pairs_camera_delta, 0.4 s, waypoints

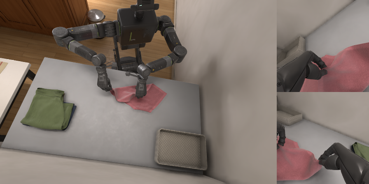R -205 -29 976, 23 40 89, -13 91 -38, 0, tips 17 44 125, 22 52 126, 8 50 126, -12 47 122, -27 49 110. L -10 16 1017, -14 28 95, 2 -96 29, 1, tips 15 -38 125, 21 -55 126, 8 -53 127, -12 -47 121, -28 -49 109. Base. Camera 1039, 12 -37 -92

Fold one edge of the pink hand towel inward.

R: position x=+0 y=+0 z=+0 rotation rx=+0.1 ry=+0.0 rz=+0.0 thumb thumb_x=+4 thumb_y=+40 thumb_z=-24 index index_x=-4 index_y=-25 index_z=-12 middle middle_x=-3 middle_y=-12 middle_z=-7 ring ring_x=+0 ring_y=+0 ring_z=+0 little little_x=+0 little_y=+0 little_z=+0 | L: position x=+26 y=-24 z=-25 rotation rx=-4.8 ry=-1.0 rz=+1.7 grip=-1 thumb thumb_x=+6 thumb_y=-44 thumb_z=-25 index index_x=-1 index_y=+25 index_z=-12 middle middle_x=-3 middle_y=+14 middle_z=-8 ring ring_x=+0 ring_y=+0 ring_z=+0 little little_x=+0 little_y=+0 little_z=+0 | base forward=+0 left=+0 turn_left=+0.0
